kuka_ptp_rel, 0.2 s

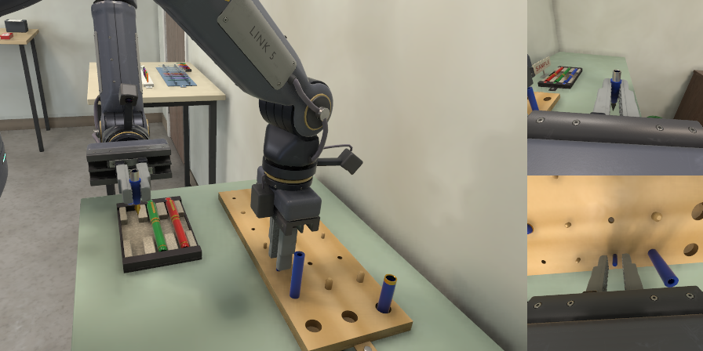R joints 9 56 6 80 -34 48 19, 558 -236 27, 0 0 -100, -1 -100 0, 19. L joints -15 73 5 106 106 65 -1, 370 -198 135, 0 -100 0, -100 0 0, 10. Torso joints 543. Base. Camera 347 -657 374, 35 83 -43, 93 -36 6

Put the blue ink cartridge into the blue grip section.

L: PTP_REL {A1 0.01, A2 -0.18, A3 -0.04, A4 0.13, A5 -0.04, A6 -0.05, A7 0.12}
L: GRIP(0.1)
